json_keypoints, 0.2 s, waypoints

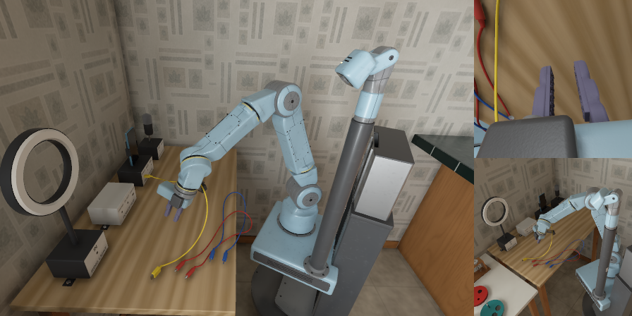R 374 400 101, 24 28 -93, 96 7 27, 22. Base. Camera -25 825 631, 37 -79 -49, -89 -45 5
{"arm": {"points": [345.3, 366.4, 212.5, 353.8, 398.8, 95.4, 394.2, 401.5, 106.6]}, "base": [0.0, 0.0, 0.000]}

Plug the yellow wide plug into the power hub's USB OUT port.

{"arm": {"points": [344.9, 372.9, 204.8, 338.5, 414.0, 90.3, 379.2, 420.7, 98.1]}, "base": [-0.1, 0.1, 0.000]}
